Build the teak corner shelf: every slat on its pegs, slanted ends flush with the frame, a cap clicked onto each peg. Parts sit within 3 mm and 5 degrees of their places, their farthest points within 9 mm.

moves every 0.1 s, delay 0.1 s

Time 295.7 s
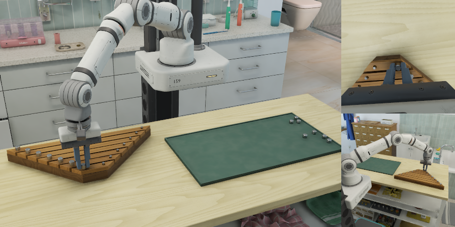C526 R438670506499600501406499465014e471571583

hold
R500500500500500500512
hold
hold
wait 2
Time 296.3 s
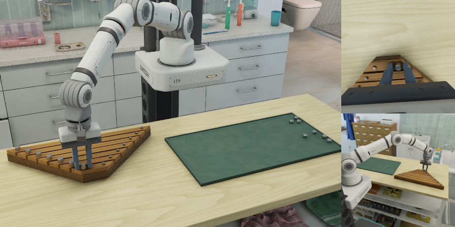C526 R438671506499600501406499465026e471571583

hold
R502496501
R506487503
R517480506
R531478511
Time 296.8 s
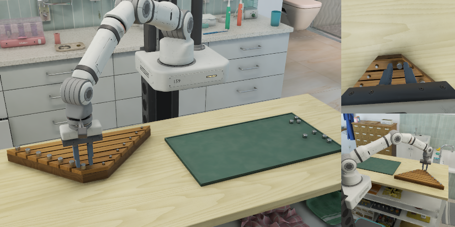C526 R439668506499600501406499465026e472570583

R545481515
R552484518
R556488520
R557490521
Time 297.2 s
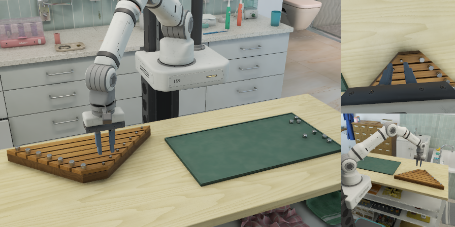C526 R457660512499600500406499465026e481555587

R558492521
R558493520
R558495520
R558495520
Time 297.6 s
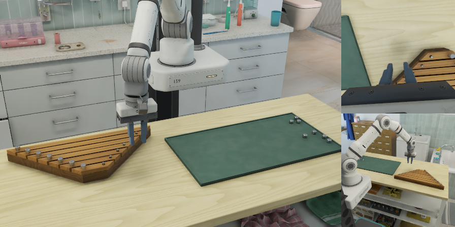C526 R480657520499600500406499465026e493543593

R558496521
R558497520
R558498520
R558498520
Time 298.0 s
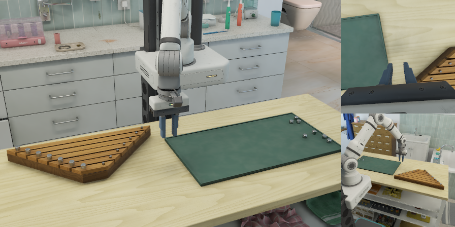C526 R503656528499600500406499465026e505535597

R558499521
R558499521
R558500520
R558500519
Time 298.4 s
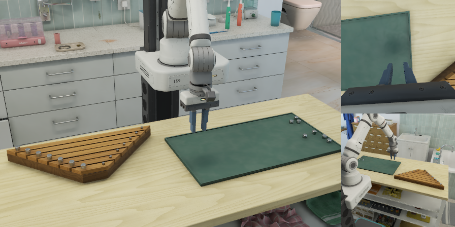C526 R527656536499600500406499465026e517531602

R558501520
R558502521
R558503521
R558503520
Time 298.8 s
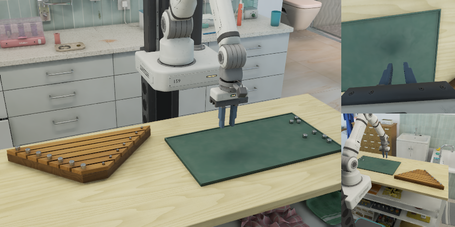C526 R550656544499600500406499465026e529530605

R558503520
R558504520
R558505520500500499500
R558506520
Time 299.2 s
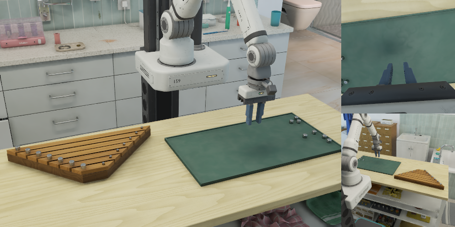C526 R573658552499600500406499465026e541531609

R557508520
R557509520
R557510520
R557512520
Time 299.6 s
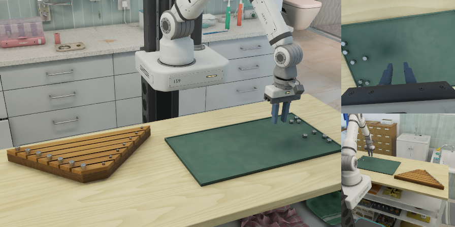C526 R596661560499600500406499465026e553536612

R554516519
R548519516
R536521512
R522520508
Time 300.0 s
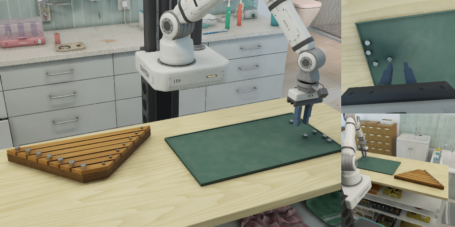C526 R617668567499600500406499465026e566544614

R510515504
hold
hold
hold
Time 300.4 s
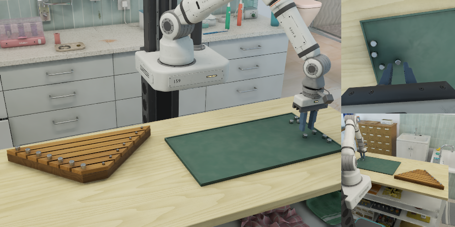C526 R621673568499600500406499465026e571549614

hold
R500507500
R500513501
R500516501
R500514500
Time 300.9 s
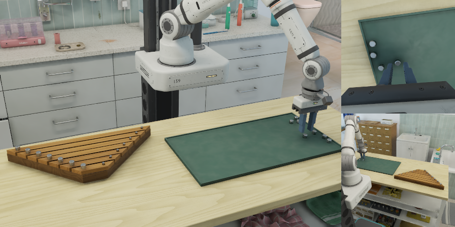C526 R621675568500600500406499465026e572550613

R500510500
R500508500
hold
hold
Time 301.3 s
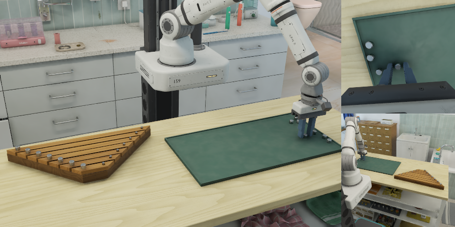C526 R621680568500600500406499465026e573553612

hold
hold
hold
R500500500500500500474
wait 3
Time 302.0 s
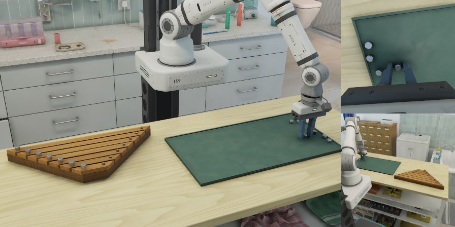C526 R621680568500600500406499465025e573554612

hold
hold
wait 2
R498490500
R493481498
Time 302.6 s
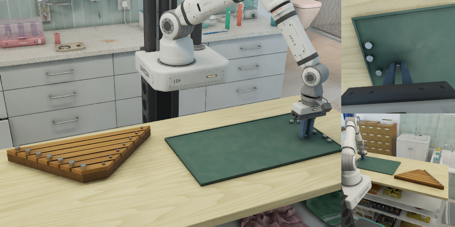C526 R621680568500600500406499465014e573554612

R480475493
R465478489
R453482484
R447485482
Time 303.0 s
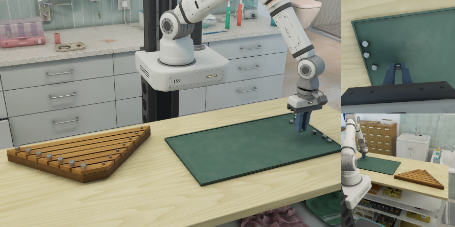C526 R614672566500600499406500465014e567546612

R444488481
R444490481
R444492481
R444493481
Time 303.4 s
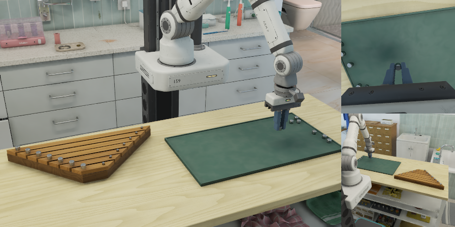C526 R592667559500600500406500465014e554539609

R443494481
R443495480
R443495480
R444495480
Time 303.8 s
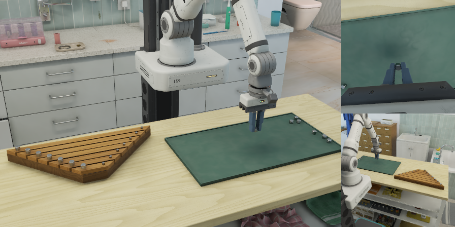C526 R570665551500600500406500465014e542535605

R443496481
R444496481
R443497481
R444497480
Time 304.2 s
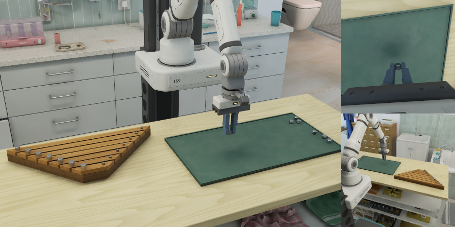C526 R547663543500600500406500465014e529533602

R443497480
R443497481
R443498481
R444499481
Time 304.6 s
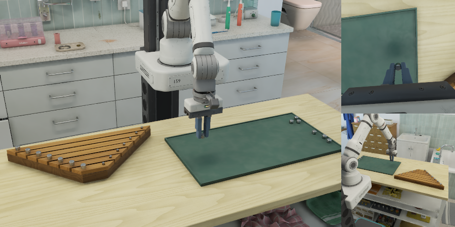C526 R524662536500600500406500465014e517534599

R444499480
R444498480
R443499481
R443499481
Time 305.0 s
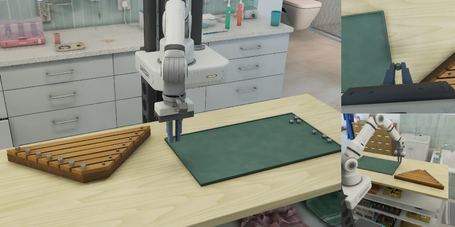C526 R502661528500600500406500465014e505538595

R443500480
R444500480
R444500480
R444500481
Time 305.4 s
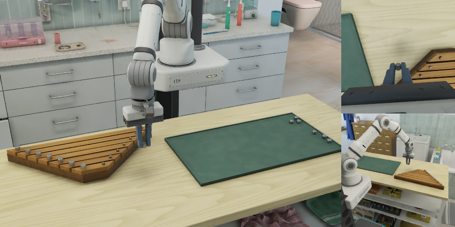C526 R479661520500600501406500465014e493544591

R448501482
R454502484
R465503488
R476503492
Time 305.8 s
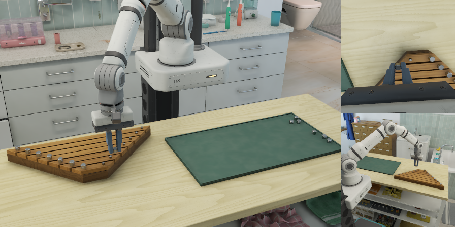C526 R458662513500600501406500465014e482553588

R488502496
hold
R499500500
hold
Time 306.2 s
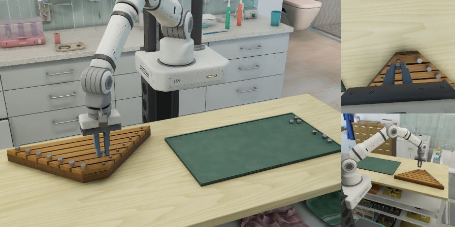C526 R452663511500600501406500465014e479557587

hold
R500506500
R500512500
R500515500
R500513500
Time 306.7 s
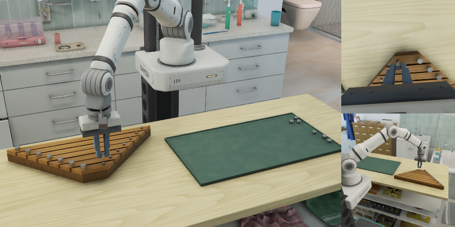C526 R451665511499600500406500465014e479558586

R500508500
R500505500
hold
R500501500
